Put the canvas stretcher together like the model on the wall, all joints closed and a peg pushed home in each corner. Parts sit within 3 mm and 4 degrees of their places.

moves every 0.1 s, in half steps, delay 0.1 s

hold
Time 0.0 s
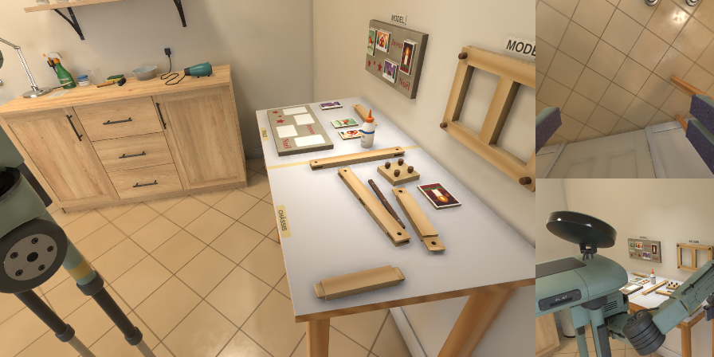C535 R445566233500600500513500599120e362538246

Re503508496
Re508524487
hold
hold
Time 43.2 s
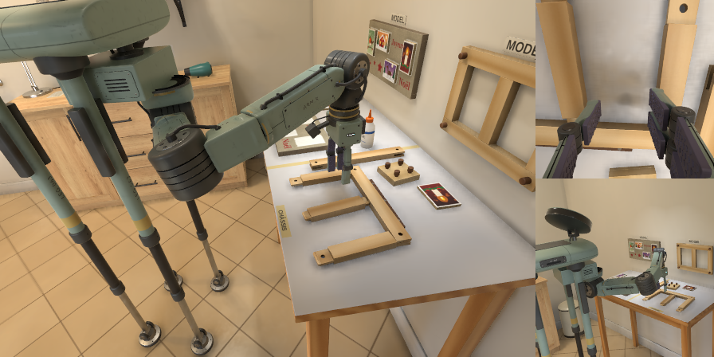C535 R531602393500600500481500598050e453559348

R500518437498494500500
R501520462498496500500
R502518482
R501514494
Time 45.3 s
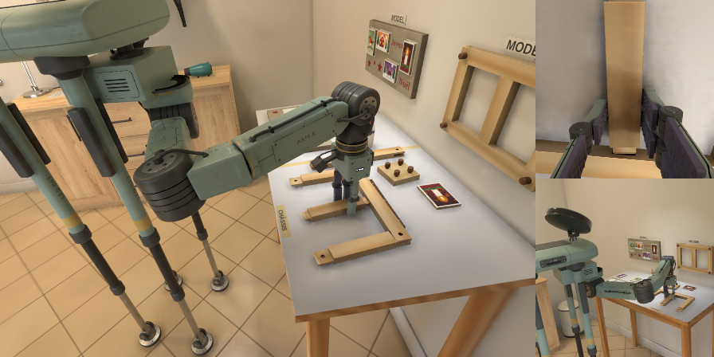C535 R532613381500600500476500597032e449565346

hold
hold
hold
hold
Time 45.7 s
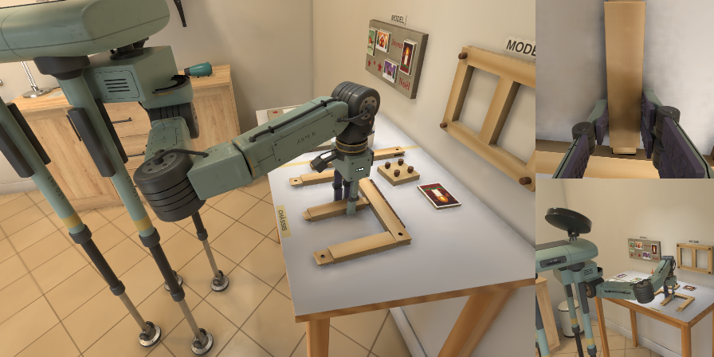C535 R532613381500600500477500597031e449565346

R500500500500502500500
R500500502500506500500
R499500504500510500500
R499500506500512500500
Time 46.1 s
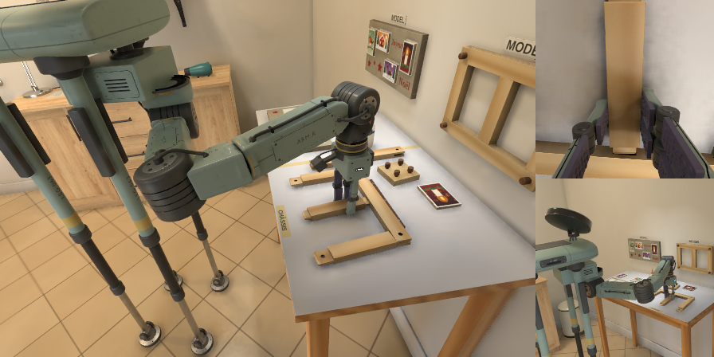C535 R531613381500600500481500598031e449565346

R503502506500512500500
R506502503500508500500
R512502502500504500500
R516502502
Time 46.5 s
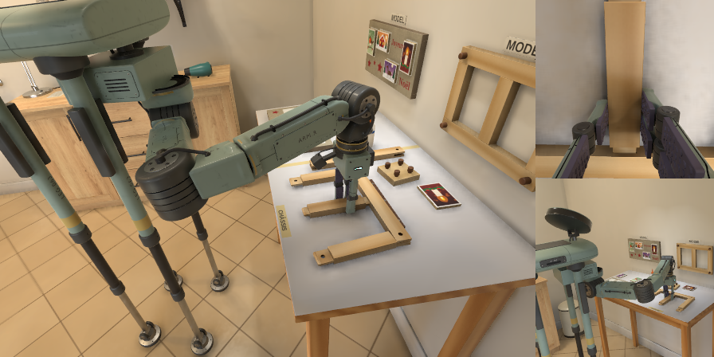C535 R533613382500600500487500599031e451565346

R514502502
R508502501
R504502501
hold
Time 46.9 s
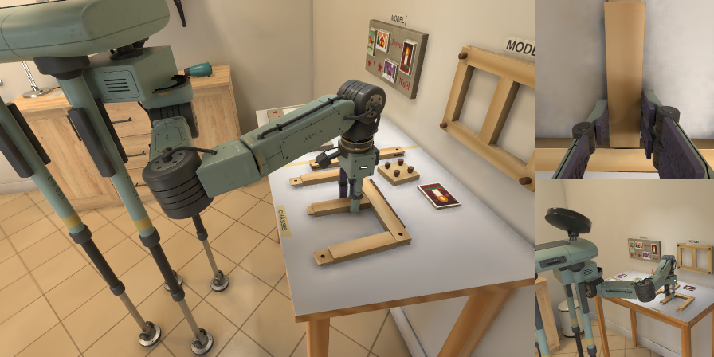C535 R535613382500600500487500599031e453565347

hold
hold
R502502500500500500511
hold
R500500500
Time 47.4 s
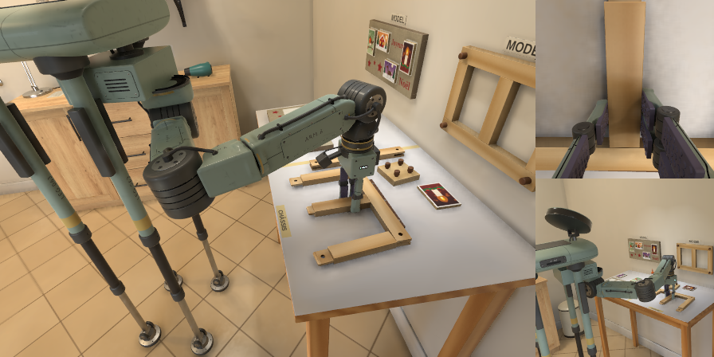C535 R535613382500600500487500599035e453565347

hold
hold
hold
R500490500
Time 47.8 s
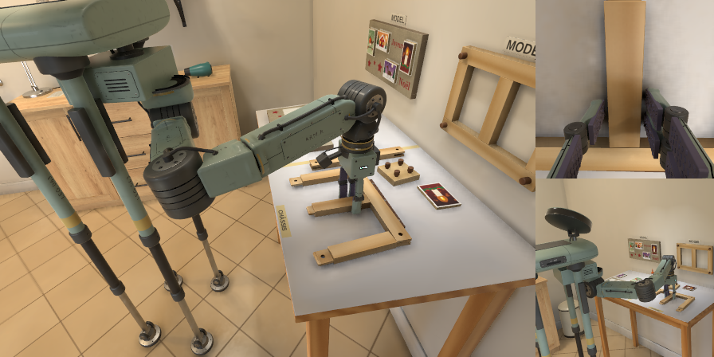C535 R535613382500600500487500599042e453565347

R500478498
R500464488500498500500e498478502
R502456473e496472503
R507462445500494500500e490480499
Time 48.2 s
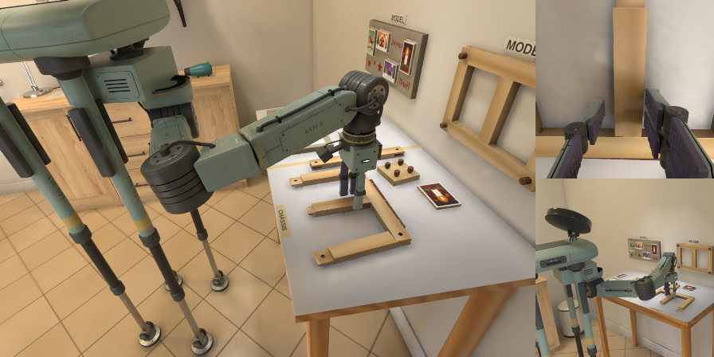C535 R535606379500600500486500599042e452561347

R513474418500492500508e490494497
R514490397500490500500e492502497
R514502391500490500500e492504497
R510514412500492500500e498504498
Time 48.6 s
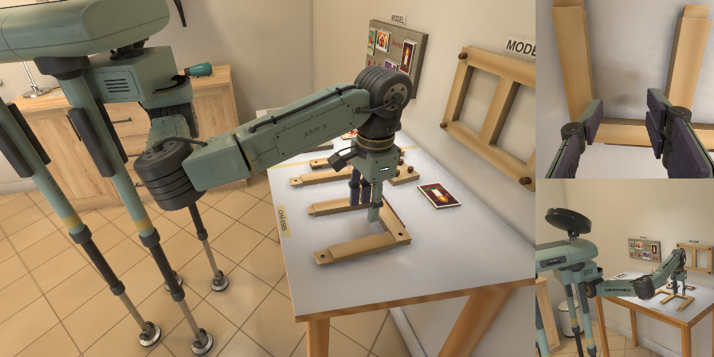C535 R538602359500600501479499598050e450561347

R508522438498494500500e498510498
R506524469
R503520490498498498500
hold
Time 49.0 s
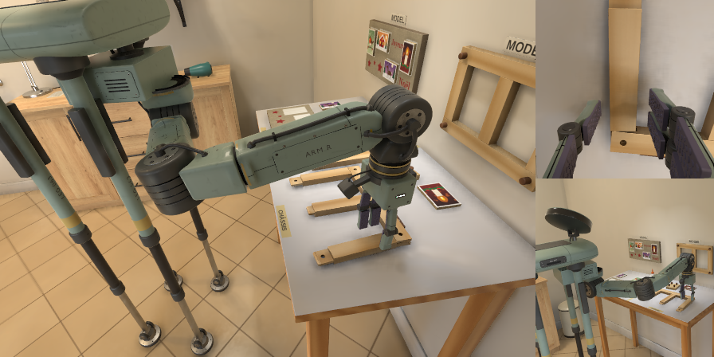C535 R539607350500600500476500597050e450563346

hold
hold
R498512500500502500500
R498522498500504500500
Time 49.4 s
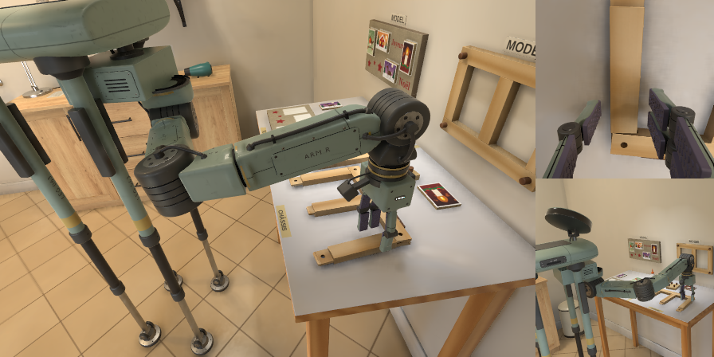C535 R539608350500600500477500597050e450564346

R498526498
R500522500
R500514500
hold
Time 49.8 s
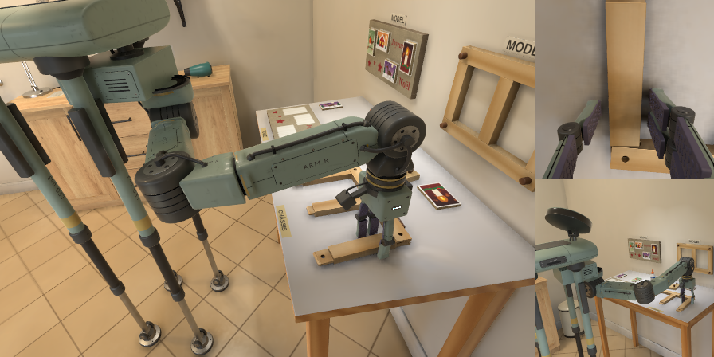C535 R539613350500600500478500597050e449566346

R500500500
R500500500500500500460
R500500500500500500460
R500500500500500500460
R500500500500500500460
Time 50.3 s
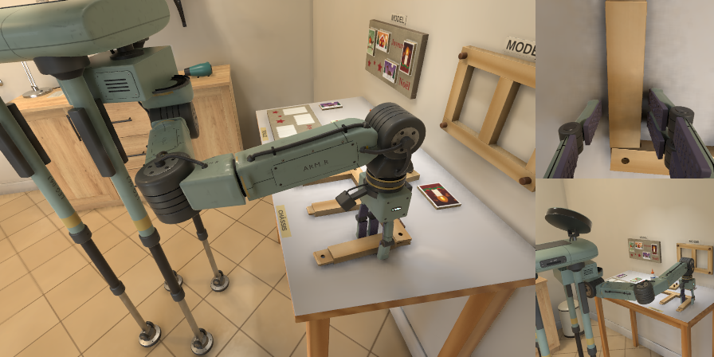C535 R539613350500600500478500597043e449566346

R500500500500500500461
hold
hold
hold
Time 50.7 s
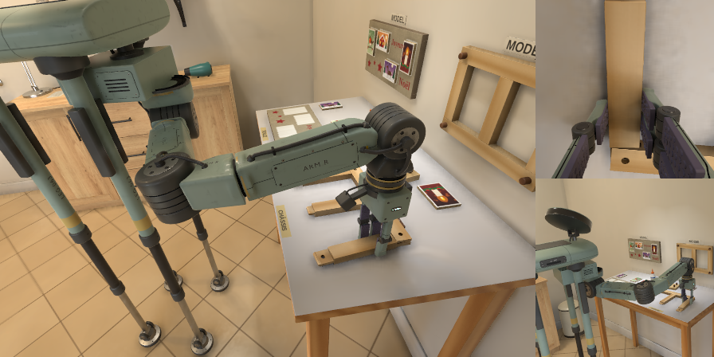C535 R539613350500600500478500597031e449566346

hold
hold
R500500502500504500500
R501500504500508500500
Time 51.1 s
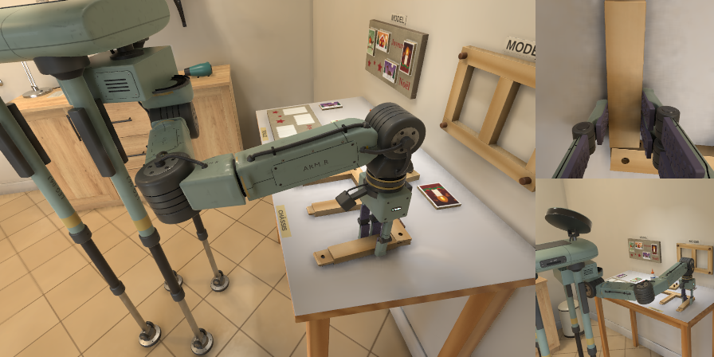C535 R539613350500600500478500598031e449567346

R499500506500510500500
R499500506500512500500
R501502506500510500500
R503502504
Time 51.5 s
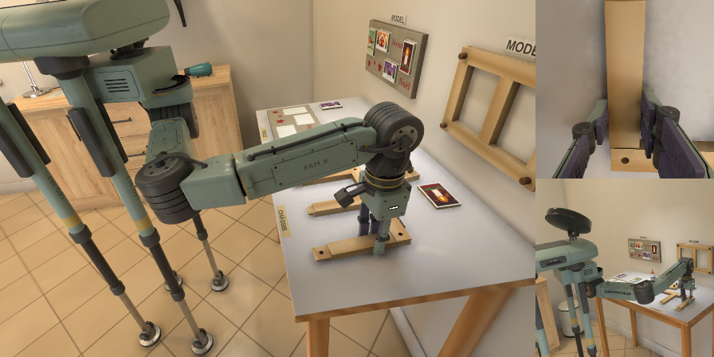C535 R538613351500600500486500599031e449567346

R502502502500502500500
hold
hold
R500502500500500500511
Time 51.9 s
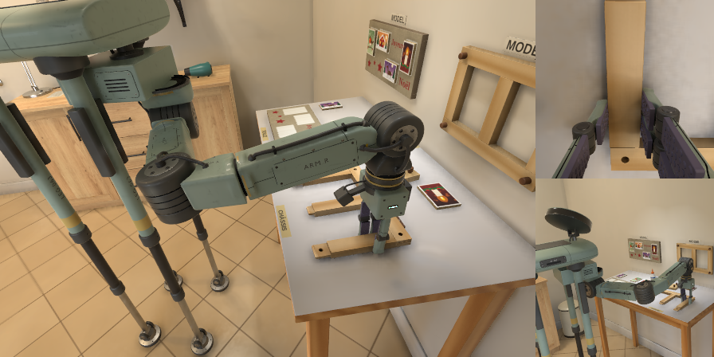C535 R539613352500600500488500599031e449567346

hold
hold
hold
hold
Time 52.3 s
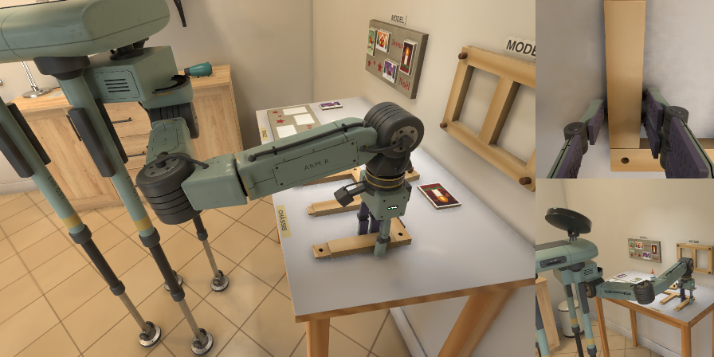C535 R539613352500600500488500599042e449567346

hold
R500490500e504488501
R500478502e500480502
R501464506500494500500
R500456512500486500500
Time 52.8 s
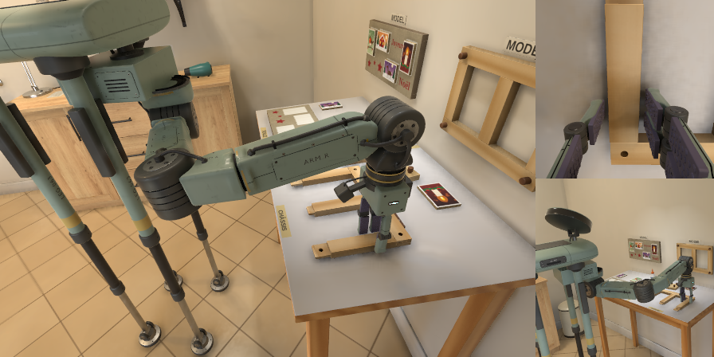C535 R539609352500600500486500599042e450564346

R500462526500470500500
R499474540500454500508e509480505
R501486552500442500500e507466507
R500494561500430500500e505476505
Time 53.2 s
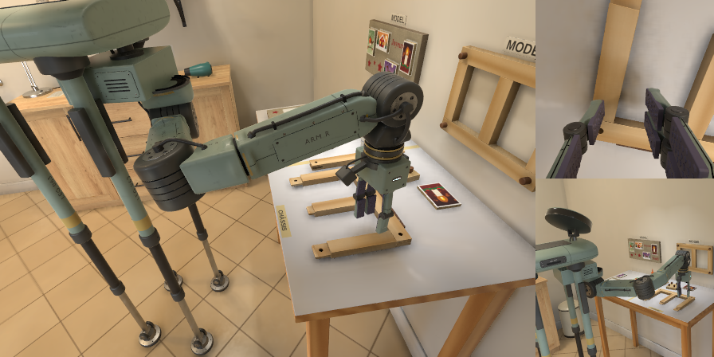C535 R539602361500600500455500589049e451558347

R498500561500428500500e513496504
R501502564500426500500e515504504
R501500564500426500500
R500498563500428500500
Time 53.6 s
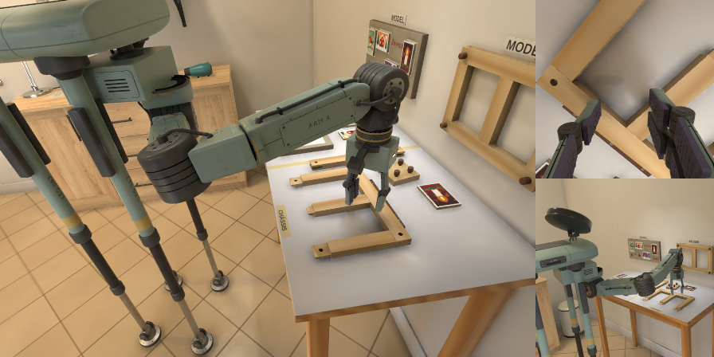C535 R539602376501600500411501545050e454558348

R500500563500428500500e523508507
R501500564500426500500e519488509
R499500565500426500500e518476512
R499500565500426502500e520484511
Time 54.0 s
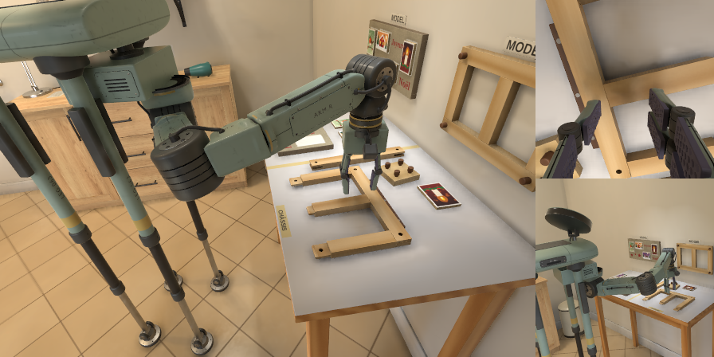C535 R539602388501600499400501498050e458557350

R501500564502426502500e528500512
R500498563502428500500e530508512
R498498563500428500500e532510514
R499500565500428500500e534510516
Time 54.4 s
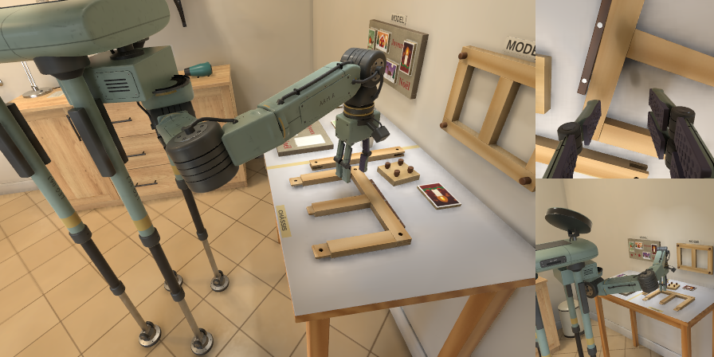C535 R539602403500600500417500444050e465557353

R501500564500428500500e535508518
R501500564500426500500e537510519
R500500563500426500500e529486520
R500500561502428500500e525474523
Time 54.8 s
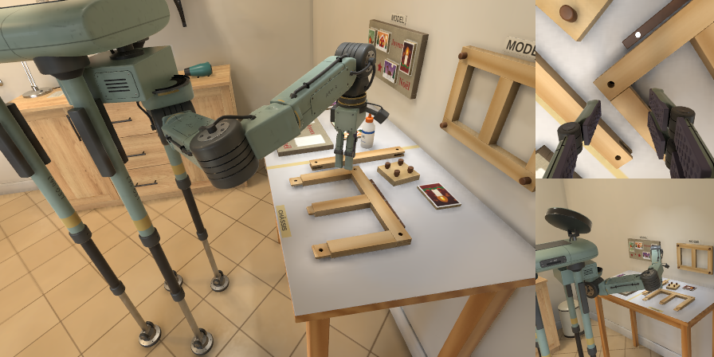C535 R539602417500600499460500408050e473557358

R500502561502432500500e529492522
R499506555500438500500e533508522
R500514542500452500500e526514517
R500522528500468500500e517516510
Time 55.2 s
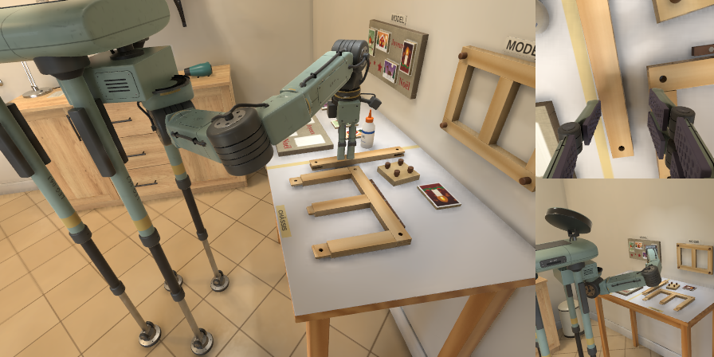C535 R539604429500600500507500400050e479557362

R500522514500482500500
R501518506
R500510500
hold
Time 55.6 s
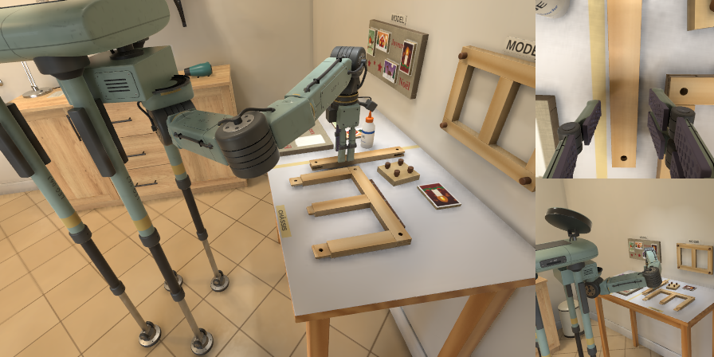C535 R539607431500600500513500401050e481559363

hold
hold
R500510502
R500520502
R500526500
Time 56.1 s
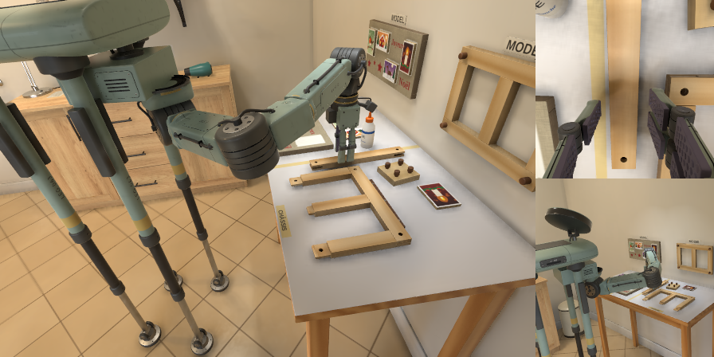C535 R539609431500600500512500401050e481561363

R500524500
R500514500
hold
hold
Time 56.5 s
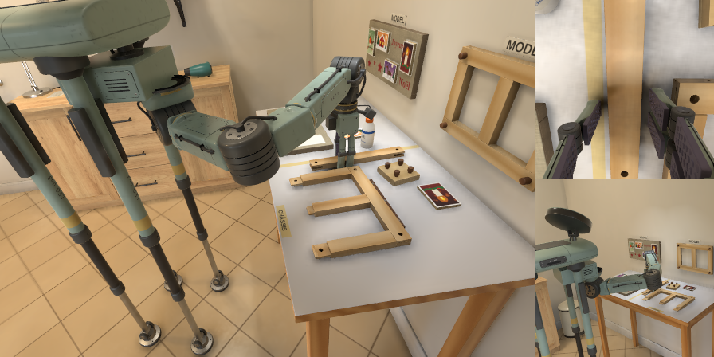C535 R539613431500600500512500401050e481563363

hold
R500500500500500500460
R500500500500500500460
R500500500500500500460
R500500500500500500460
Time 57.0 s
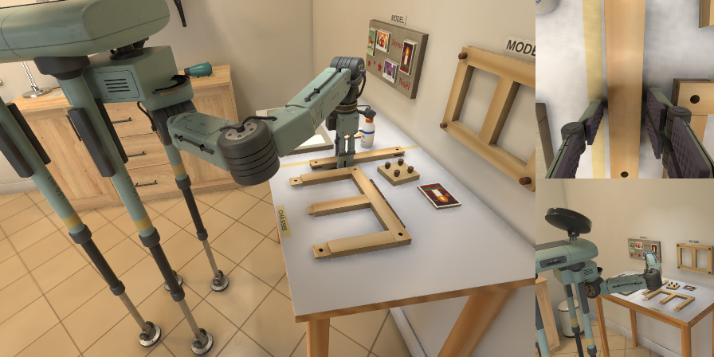C535 R539613431500600500512500401038e481563363

R500500500500500500462
hold
hold
hold
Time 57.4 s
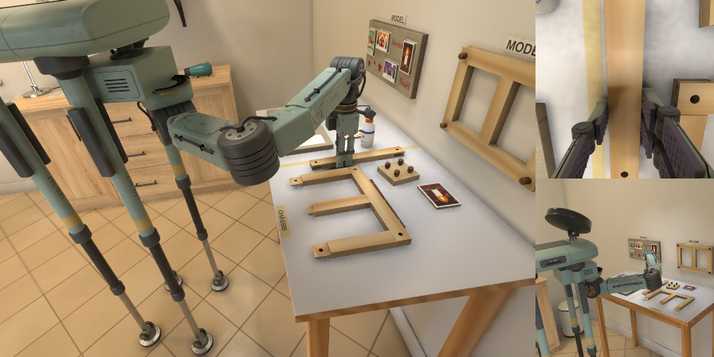C535 R539613431500600500512500401032e481563363

hold
hold
R500490500
R500478500
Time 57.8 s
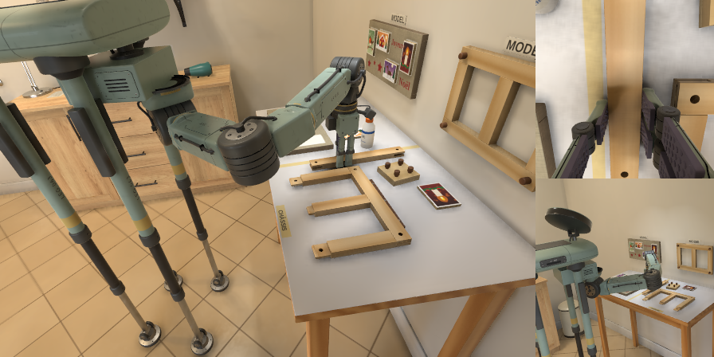C535 R539612431500600500512500401032e481562363

R497464496500504500500e494476499
R490454489500510500500e485470494
R477458477500524500500e472474484
R461466463500540500500e454480470
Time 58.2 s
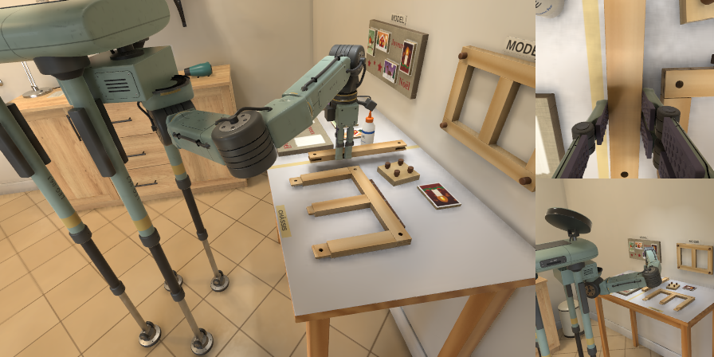C535 R535603427500600500499500400032e478557361

R446482447500554500500e434486458
R435494438500566500500e417490453
R431500435500570502500e407490454
R430500433500570502500e402488461
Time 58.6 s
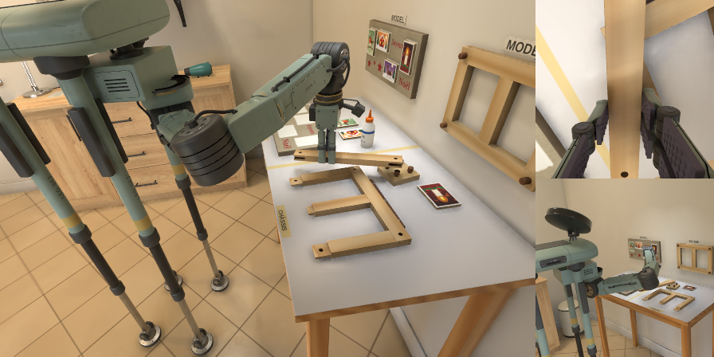C535 R523601415501600500457500410032e460554352

R430500433500572502500e396488465
R430500433500574502500e393490472
R430500433500572502500e390488480
R430502433500570502500
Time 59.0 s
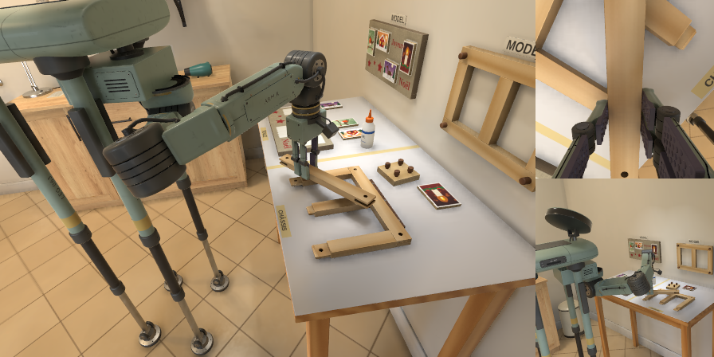C535 R508601401500600500416500446032e436552345

R437508438500564500500
R451518450500552500500
R467526466498536502500e448502501
R479530483498520502500e472502502
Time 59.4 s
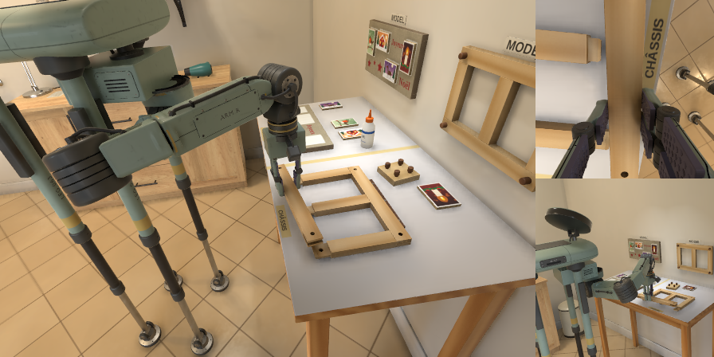C535 R496605390500600500401500483032e418553345

R491526493500510500500e486508500
R498518498e494508499
R500510500
hold
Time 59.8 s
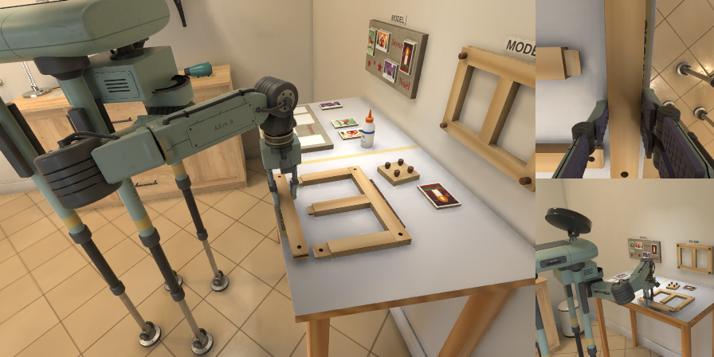C535 R495609389500600500401500488032e416555345

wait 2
R502502500
R504508499
R506514499
R508516499
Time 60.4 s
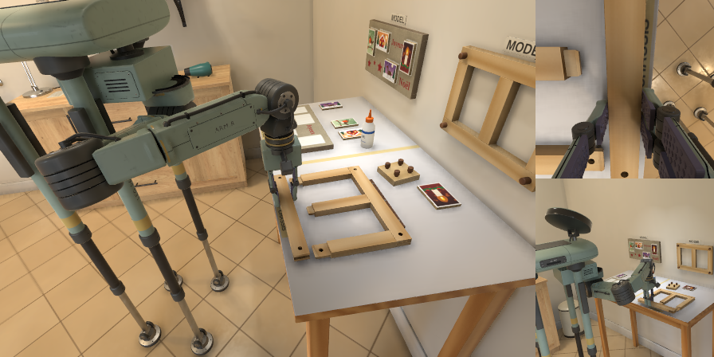C535 R495611389500600500401500488032e417556344

R510512501
R512508502
R516504502
R521502503500498500500
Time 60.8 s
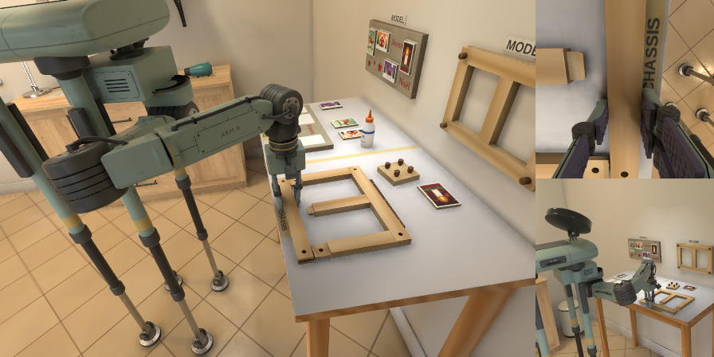C535 R498613389500600500401500488032e420556344

R525502503
R529502504
R531502506
R529502506e524498501
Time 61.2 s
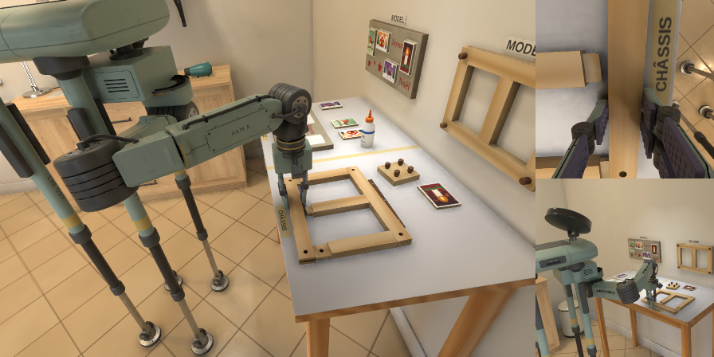C535 R502613389499600500400499492033e425556344

R525502505e518498502
R523500503
hold
hold
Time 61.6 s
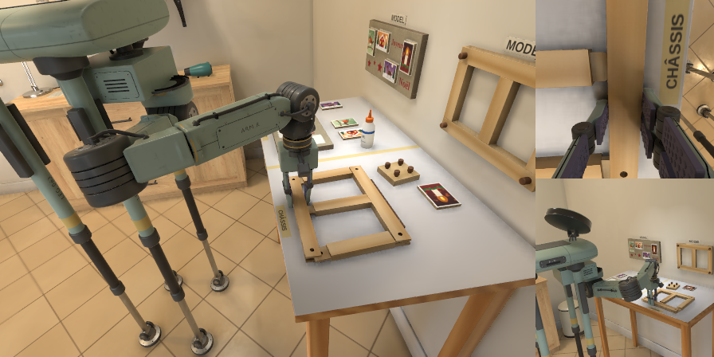C535 R503613390497600500400497491032e428555344

R518500500
R514500498
R508500497
R502500498
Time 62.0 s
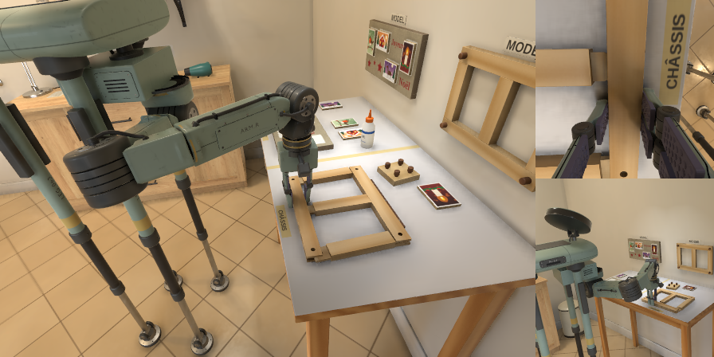C535 R503613390498600500401498489032e426555344

R497500496
R496500497
R496500499
hold
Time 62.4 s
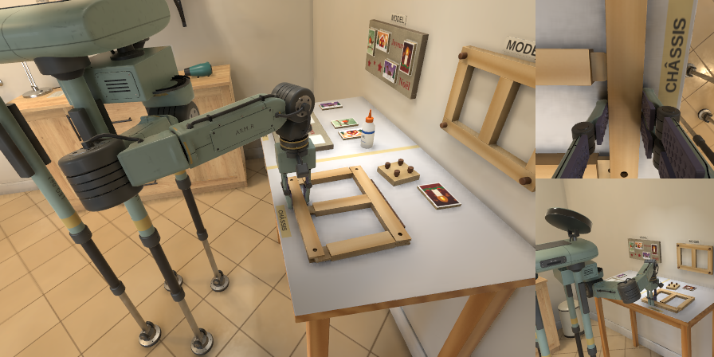C535 R503613389500600500401500487032e424556344

hold
hold
R500502500500500500510
R500502500500500500505
hold
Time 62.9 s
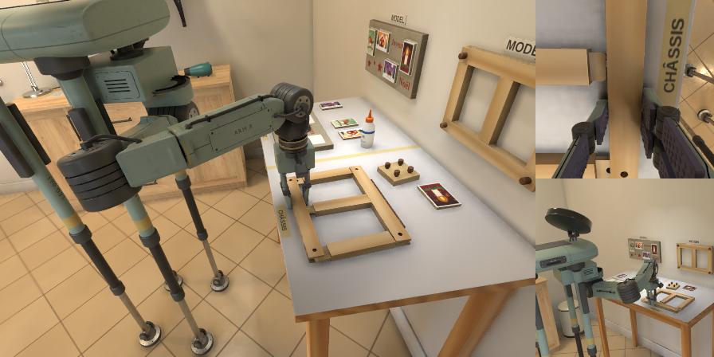C535 R502613389500600500401500487033e424556344

hold
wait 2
R500498500
hold
R500500500500500500463
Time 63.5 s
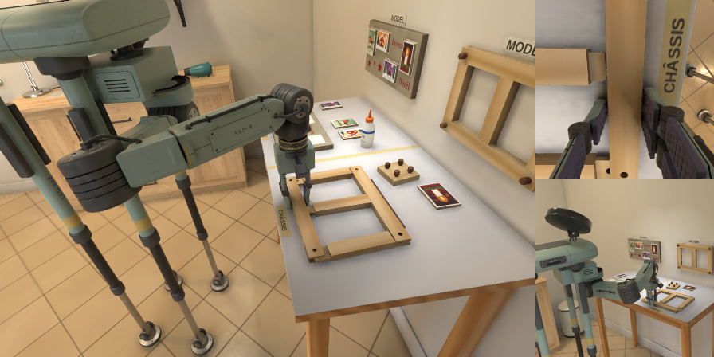C535 R502613389500600500401500487037e424556344

hold
hold
hold
hold
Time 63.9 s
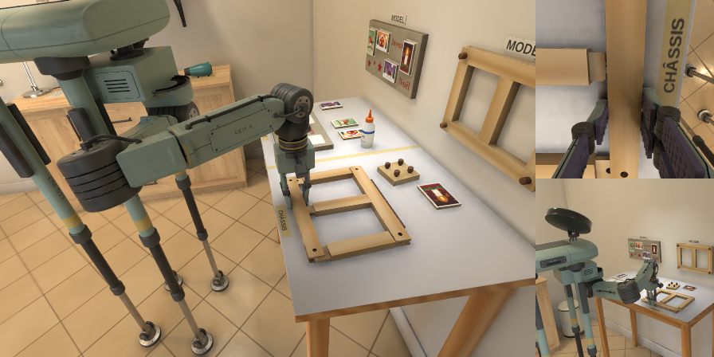C535 R502613389500600500401500487032e424556344

hold
hold
hold
hold
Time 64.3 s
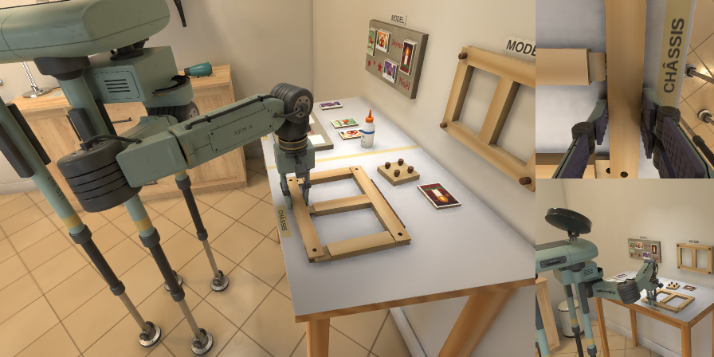C535 R502613389500600500401500487032e424556344

R500500502
hold
R501500504
R504500503
R508500501
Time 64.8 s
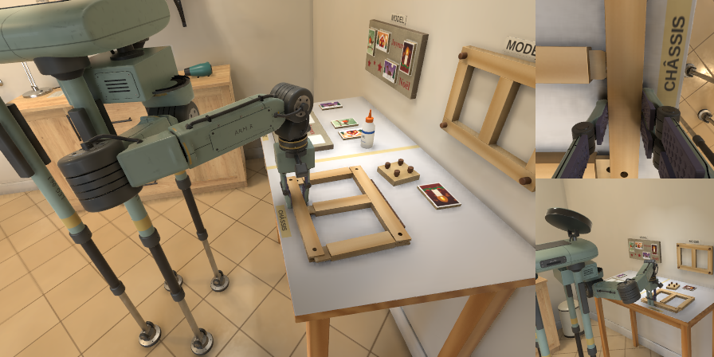C535 R503613390500600500401500487032e425556344

R508500501
R506500501
hold
hold
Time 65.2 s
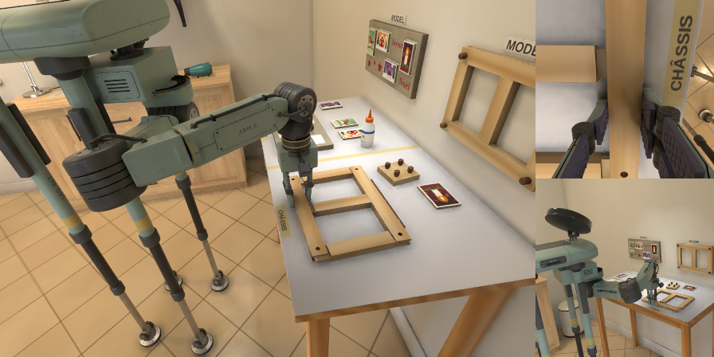C535 R504613390500600500401500487032e426556344

hold
R504500501
R510500501
R512500500
R510500503
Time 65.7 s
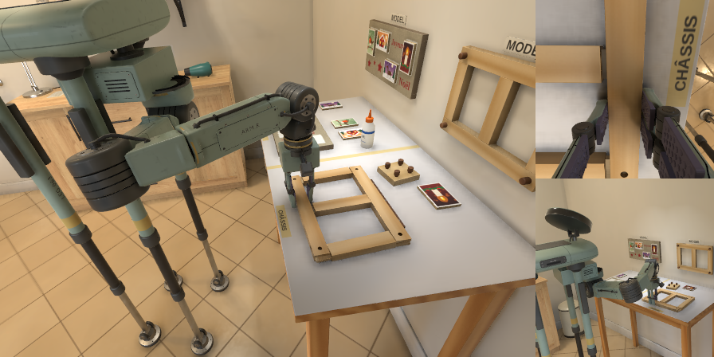C535 R506613390500600500401500487032e428556344

R508500501
hold
hold
hold
R504500501500496500510
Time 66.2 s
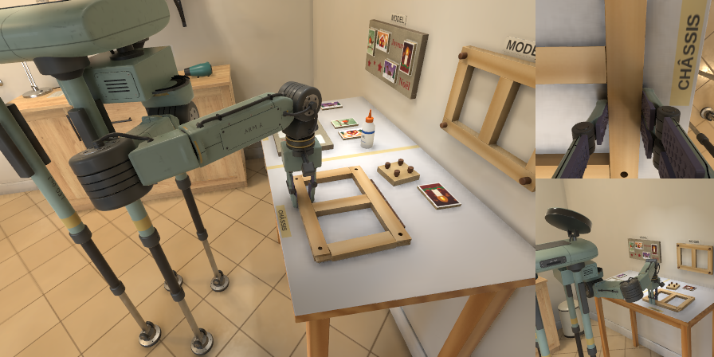C535 R506613390500600500401500489032e429556344

hold
hold
R500500500
hold
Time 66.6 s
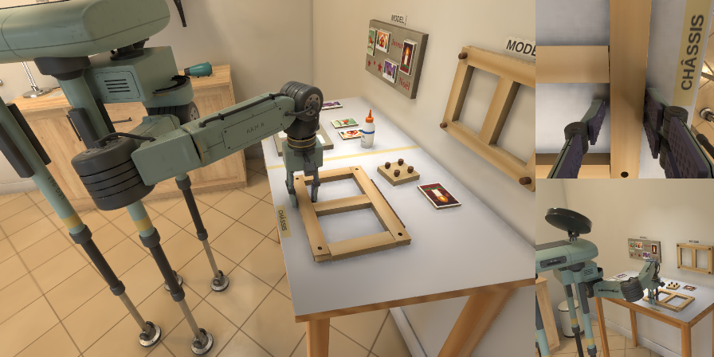C535 R507613390500600500401500487042e429556344

hold
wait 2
R500500500500500500460
R500500500500500500460
R500500500500500500460
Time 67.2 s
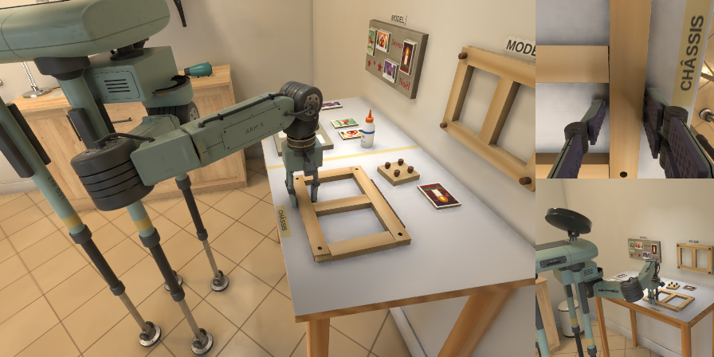C535 R507613390500600500401500487037e429556344

hold
hold
hold
hold
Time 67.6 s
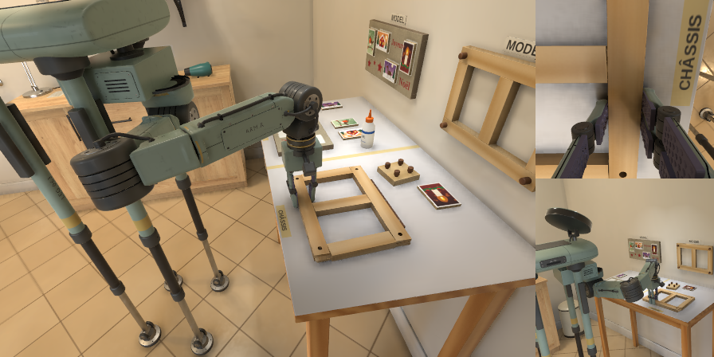C535 R506613390499600500401499488032e429556344

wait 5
R502500502
hold
R503500504e500494500
R501500506
